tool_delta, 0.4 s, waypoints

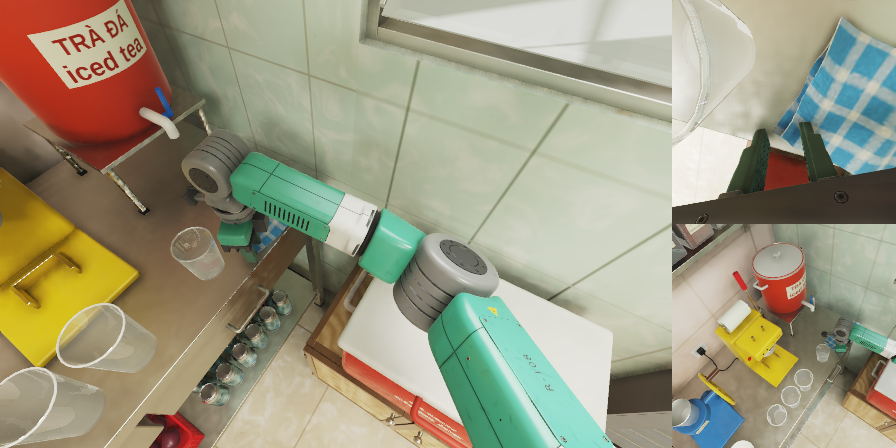R -167 529 302, 0 100 -5, 2 5 100, 30. Base. Camera 1325, 0 83 56, 100 0 0

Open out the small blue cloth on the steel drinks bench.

R500501502500500500491 B500500500
